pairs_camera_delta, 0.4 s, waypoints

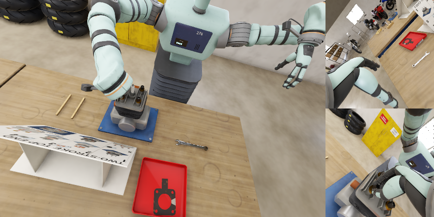R -153 -55 550, -20 53 82, 14 -82 56, 4, tips 13 30 104, 21 48 106, 4 46 105. L 442 -120 539, -20 57 79, 14 -79 60, 81, tips 13 10 103, 18 -89 104, 3 -90 105. Base. Camera 665, 20 -57 -79

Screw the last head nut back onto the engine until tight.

R: position x=-1 y=+1 z=+3 rotation rx=-8.2 ry=+29.4 rz=+38.5 grip=-4 thumb thumb_x=+0 thumb_y=+10 thumb_z=-3 index index_x=-2 index_y=-7 index_z=-2 middle middle_x=+0 middle_y=-4 middle_z=-2 | L: position x=-1 y=+0 z=+0 rotation rx=+0.1 ry=+0.1 rz=-0.1 | base forward=+0 left=+0 turn_left=+0.0
